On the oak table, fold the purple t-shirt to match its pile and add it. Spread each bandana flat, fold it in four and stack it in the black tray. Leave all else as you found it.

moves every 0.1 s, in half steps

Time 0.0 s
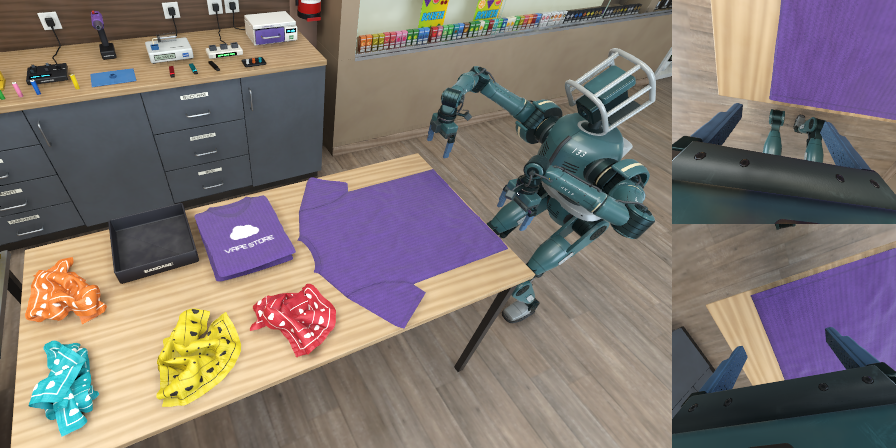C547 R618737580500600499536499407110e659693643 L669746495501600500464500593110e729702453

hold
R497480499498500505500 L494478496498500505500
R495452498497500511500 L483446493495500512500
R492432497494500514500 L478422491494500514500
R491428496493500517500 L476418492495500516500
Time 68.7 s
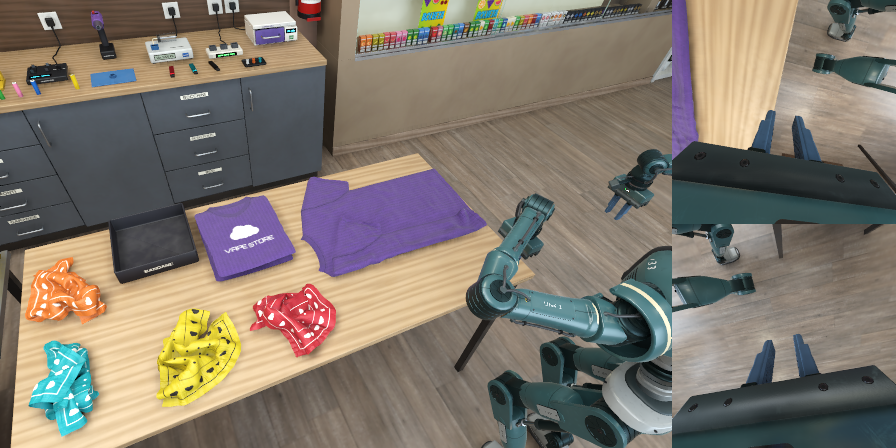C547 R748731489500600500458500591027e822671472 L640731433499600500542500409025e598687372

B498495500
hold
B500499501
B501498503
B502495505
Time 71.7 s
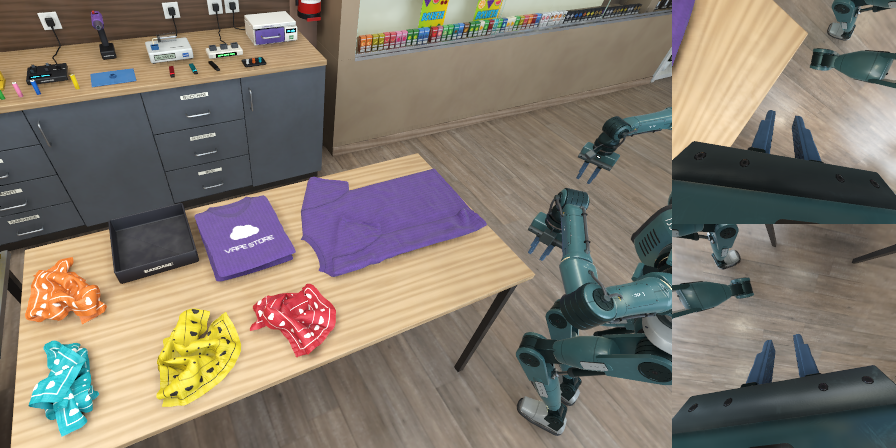C547 R742731535500600500425500566027e816671550 L666731441500600500575500434025e652687368

B511463535
B511462536
B512462537
B512462538
B512462538
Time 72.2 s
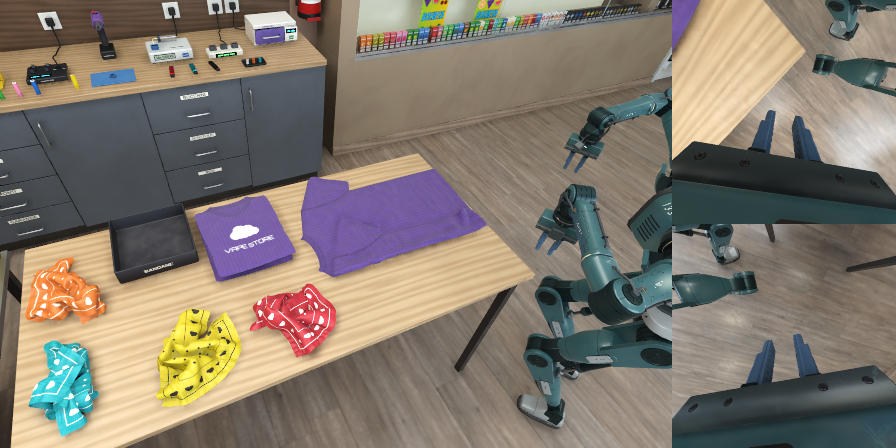C547 R736731550500600500417500555027e807671575 L673731446500600500584500445025e669687372

B512461538
B512461539
B512460539
B512460539
B512460540
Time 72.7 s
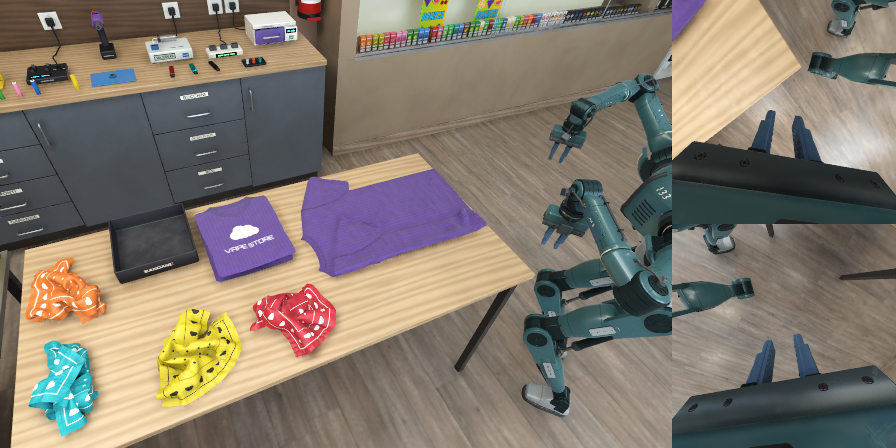C547 R727731564500600500409500542027e793671599 L680731452500600500591500458025e687687379

B513460540
B513460540
B513460539
B512459539
B512459540
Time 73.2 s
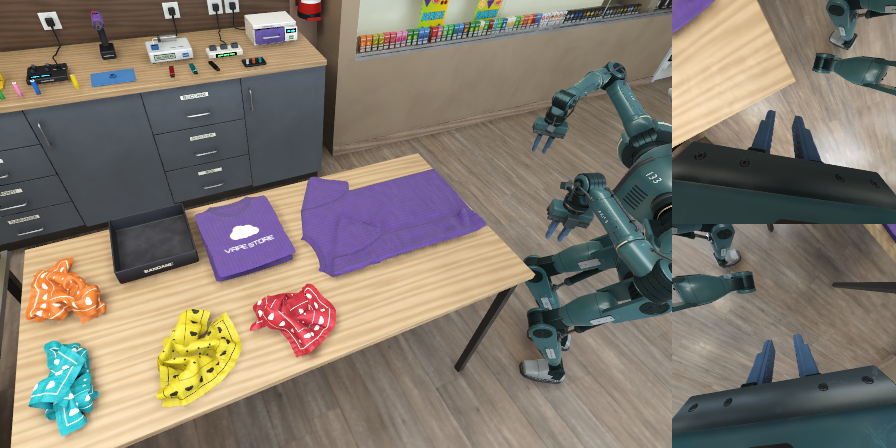C547 R715731577500600500404500528027e776671622 L686731459500600500596500472025e704687388

B512460540
B512461539
B512461539
B512461538
B512461538
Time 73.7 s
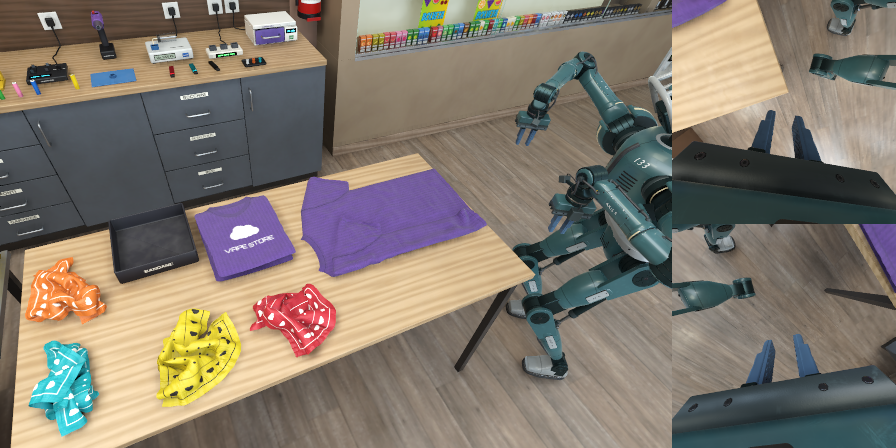C547 R702731588500600500401500513027e755671642 L691731467500600500599500487025e720687399

B512461538
B512462537
B511463536
B511464536
B511464536
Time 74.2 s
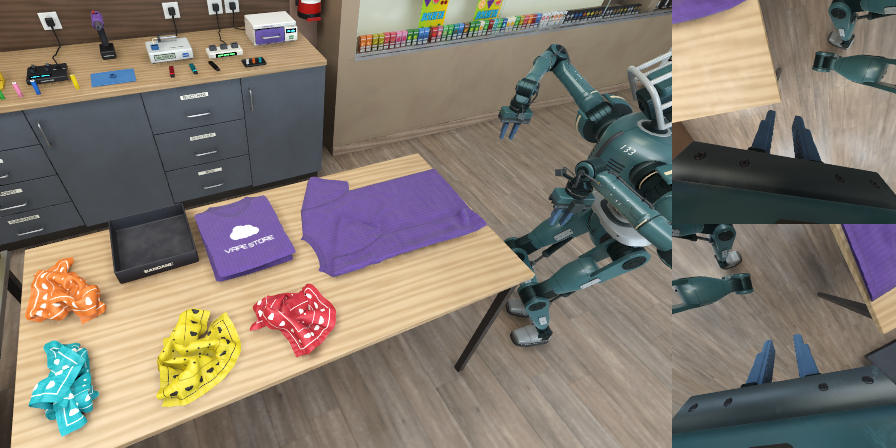C547 R688731597500600500400500499027e733671657 L695731476500600500600500501025e733687412

B511465535
B510466533
B510467532
B510467532
B510468532
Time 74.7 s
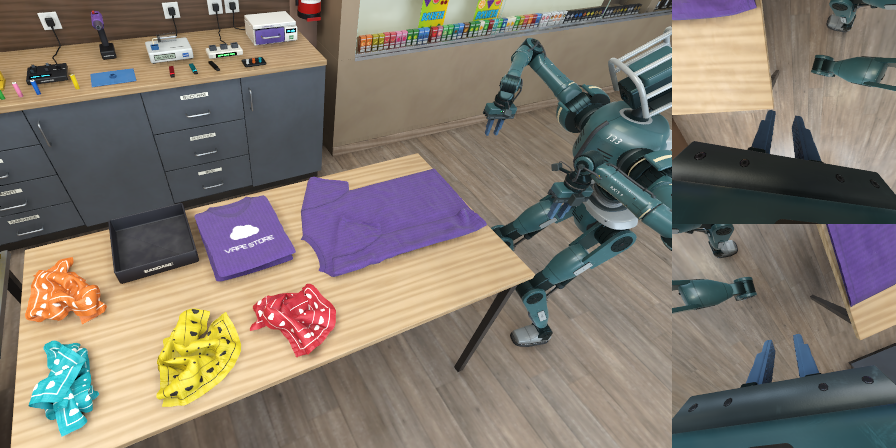C547 R674731603500600500401500486027e711671668 L697731483500600500599500514025e742687425

B509469530
B509470529
B508472528
B508473527
B508474526
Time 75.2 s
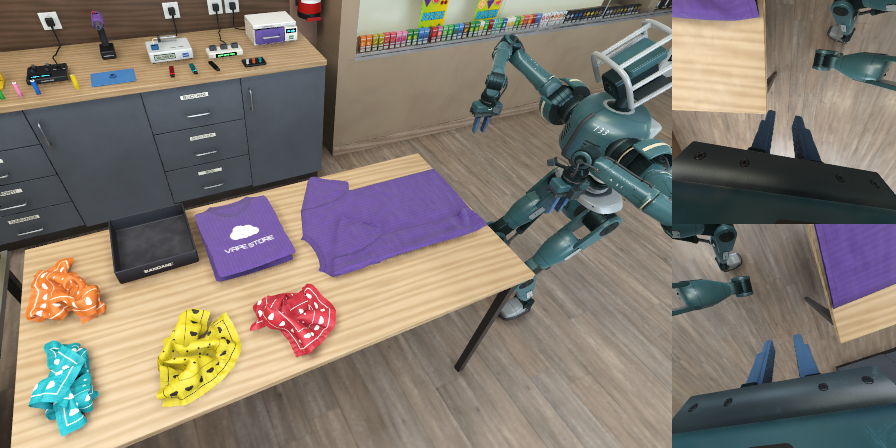C547 R662731606500600500403500475027e692671676 L698731490500600500597500525025e749687438

B507475524
B507476523
B507477522
B506479521
B505480519
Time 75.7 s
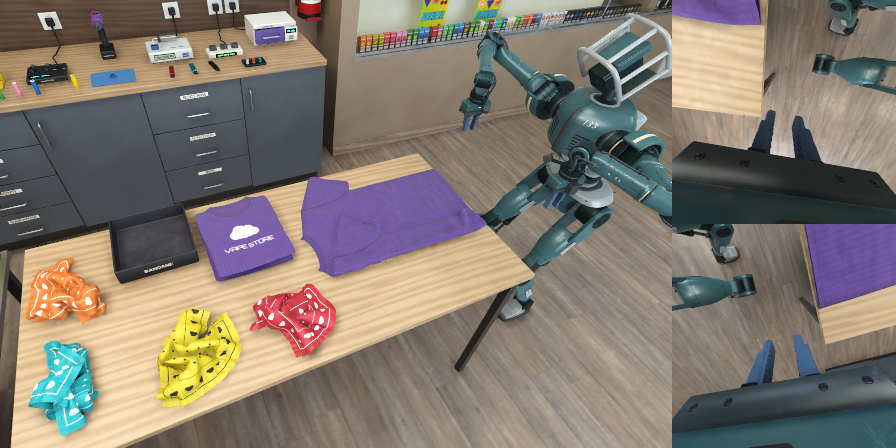C547 R652731608500600500406500467027e676671680 L698731496500600500594500533025e754687448

B505482518
B505483517
B505484516
B504486514
B504488512
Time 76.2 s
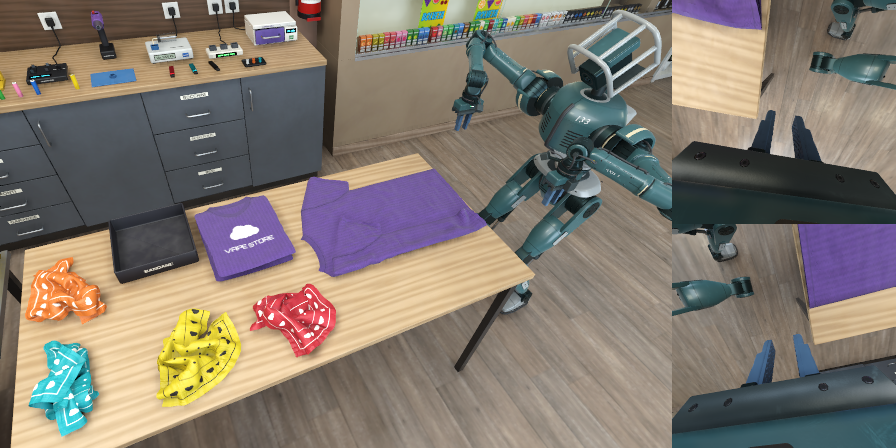C547 R645731609500600500408500461027e664671682 L698731500500600500592500539025e757687456

B503489511
B502490509
B502492508
B502493506
B502495505
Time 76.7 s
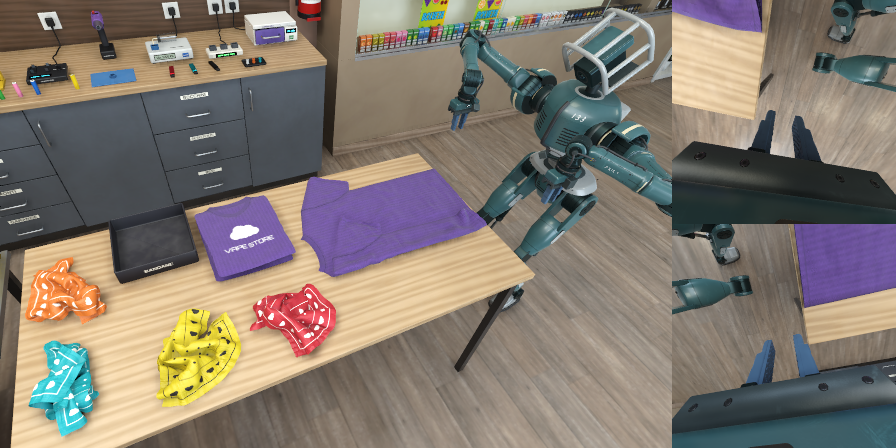C547 R641731609500600500409500458027e658671683 L697731502500600500591500542025e758687460

B501497503
B500498502
hold
B500499501
B500497503
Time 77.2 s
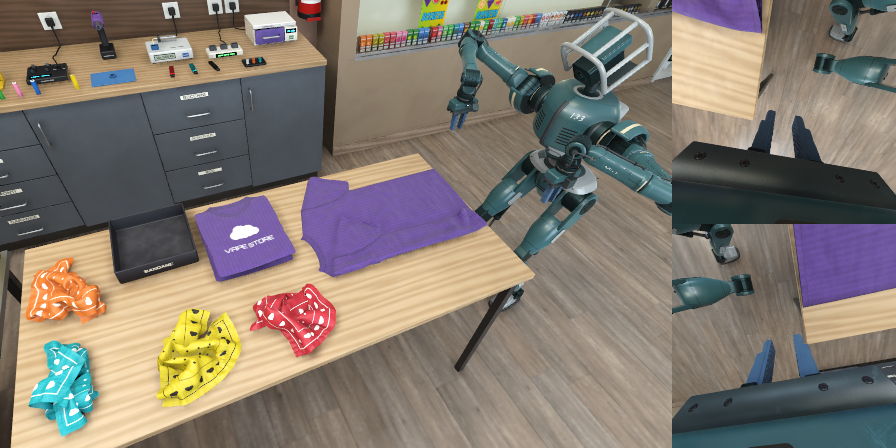C547 R641731610500600500410500457027e656671683 L697731502500600500590500543025e758687461

B499495505
B498494506
B498492507
B497491509
B497489511
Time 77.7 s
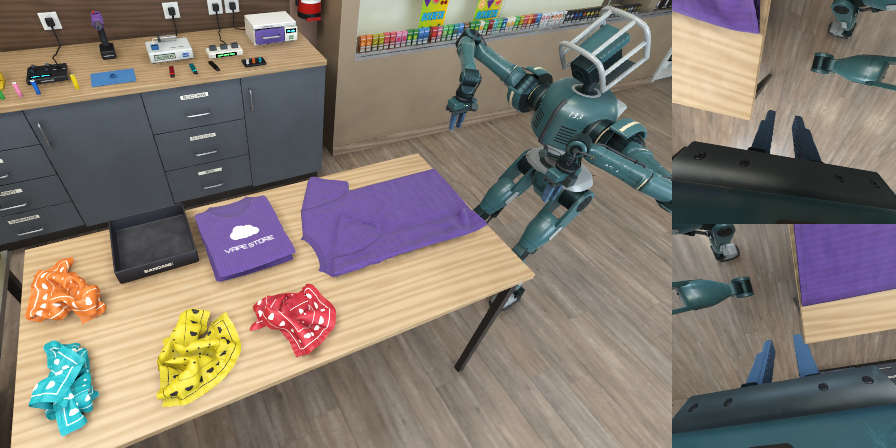C547 R639731610500600500411500455027e653671685 L699731505500600500589500545025e761687465

B497488512
B497486513
B496485515
B495483517
B495482518
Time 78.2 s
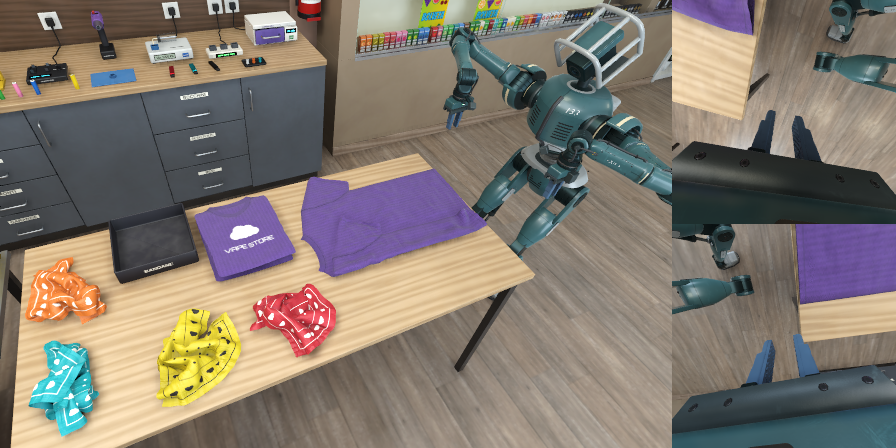C547 R637731612500600500413500450027e647671687 L702731510500600500587500550025e766687473

B495480519
B495479520
B495478522
B494476523
B493475524
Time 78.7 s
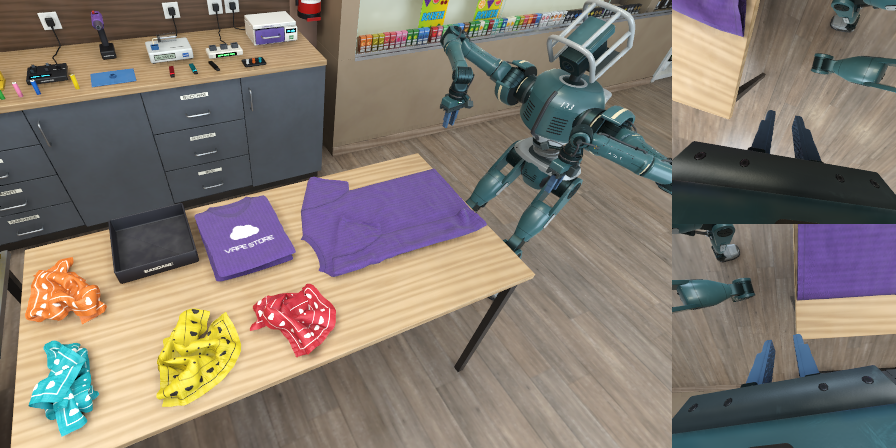C547 R633731615500600500417500444027e637671691 L707731518500600500582500557025e773687487

B493474526
B493473527
B493471528
B493470529
B493469530
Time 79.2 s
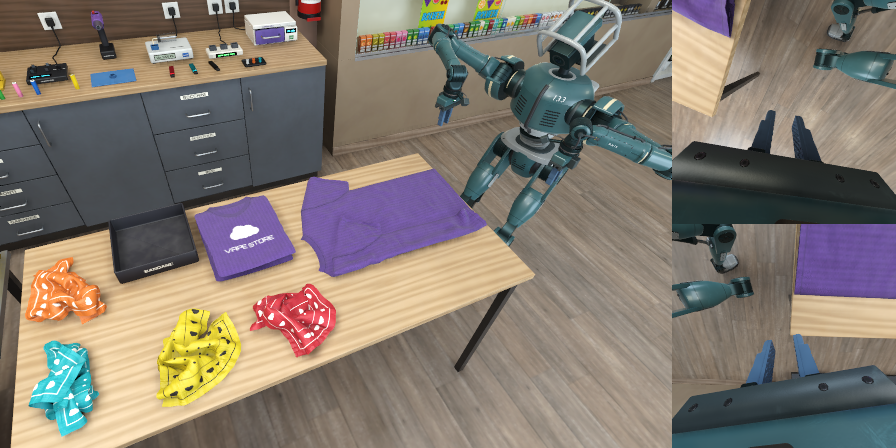C547 R628731618500600500424500435027e624671694 L711731529500600500576500565025e781687505

B492468531
B492467532
B492466533
B492465534
B491464535
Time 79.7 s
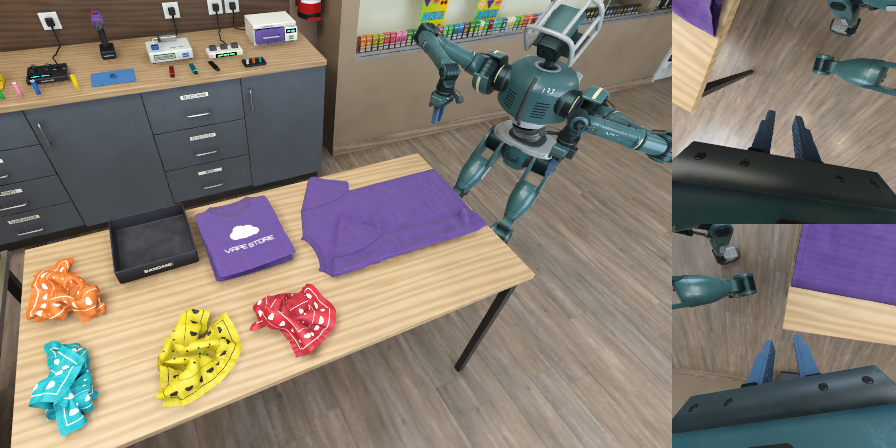C547 R622731621500600500432500426027e608671695 L715731543500600500567500574025e787687528

B491464535
B491463536
B491462537
B491462538
B491461538
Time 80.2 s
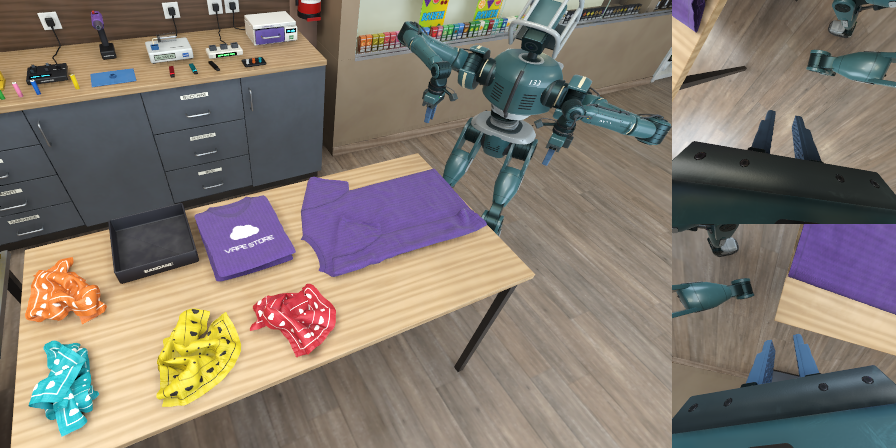C547 R614731623500600500443500418027e591671695 L717731559500600500556500583025e791687554

B491461538
B491460538
B491460539
B490459540
B490459540
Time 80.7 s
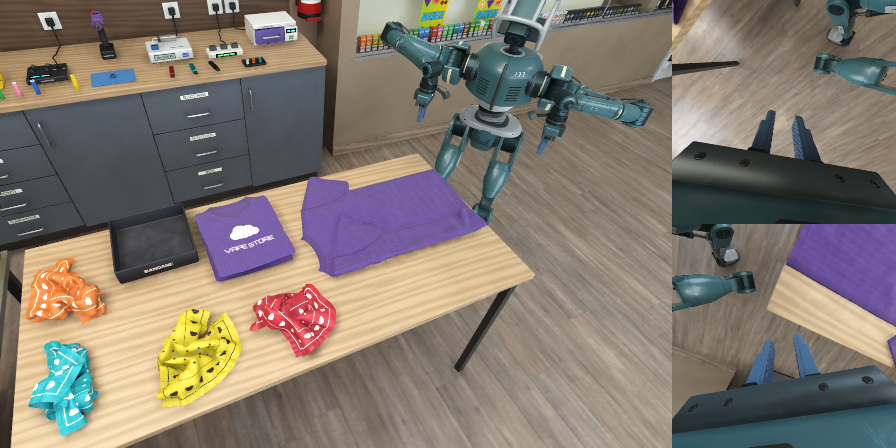C547 R606731624500600500456500410027e572671692 L717731576500600500543500590025e791687582

B490459540
B490459540
B490459540
B491459540
B491459540
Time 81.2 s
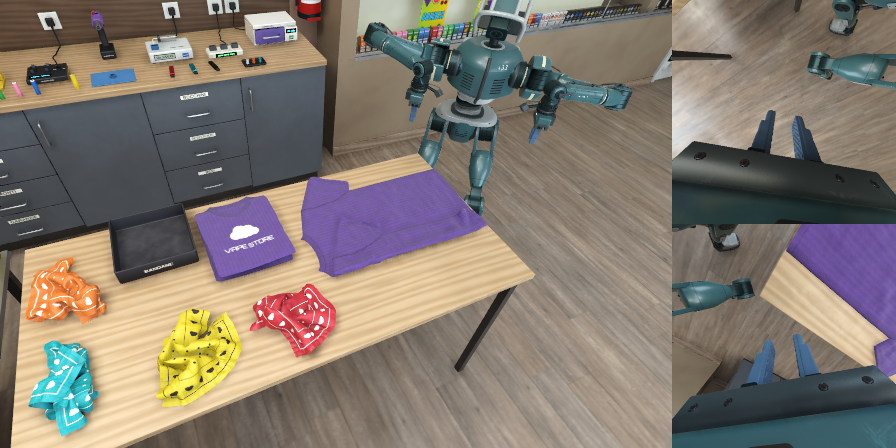C547 R597731624500600500471500404027e553671686 L715731594500600500529500596025e786687611

B490459540
B490459539
B491459539
B491460539
B491460539
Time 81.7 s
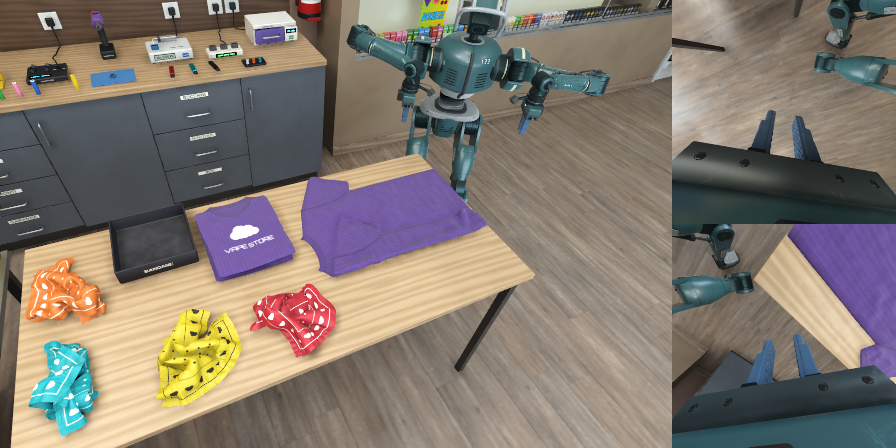C547 R588731623500600500485500401027e536671677 L709731611500600500514500599025e778687639

B490461539
B490461538
B491462537
B491462536
B491463536
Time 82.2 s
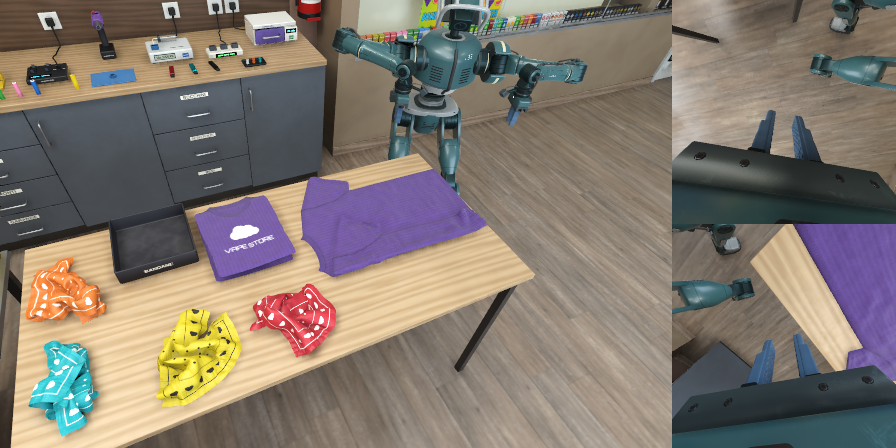C547 R581731620500600500500500400027e521671666 L702731626500600500500500600025e765687663

B491464536
B492465535
B492465534
B492466533
B492467532
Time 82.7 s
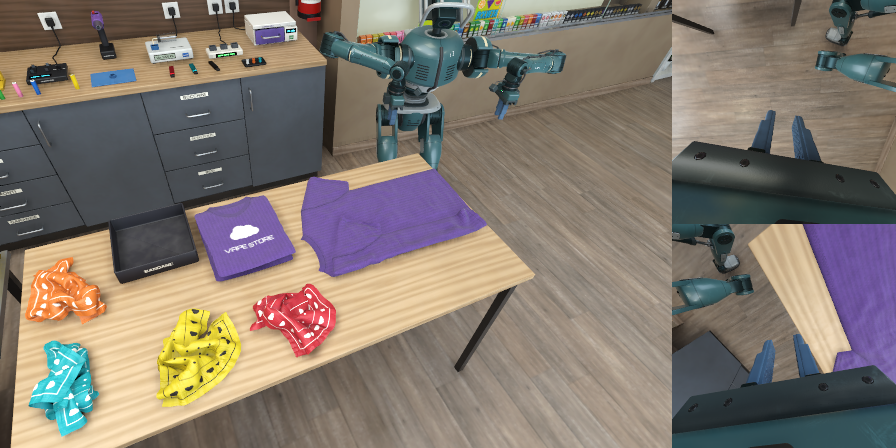C547 R574731617500600500513500401027e508671654 L693731639500600500486500599025e751687684

B492468531
B492469530
B493470529
B493471528
B493473527
